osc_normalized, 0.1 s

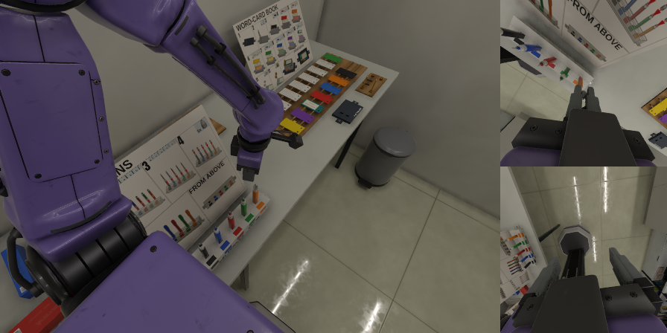R 380 -188 416, 0 0 -100, 0 -100 0, 94. L 383 244 174, -2 7 -100, 91 42 1, 11. Base. Head 36 54. Camera 109 43 670, 48 35 -81, 59 -81 0

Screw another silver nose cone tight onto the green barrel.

[0.000, 0.000, 0.000, 0.000, 0.000, 0.000, -1.00, -0.058, -0.015, -0.024, 0.001, -0.001, 0.010, 1.00, 0.000, 0.000, 0.000, 0.000, 0.000]
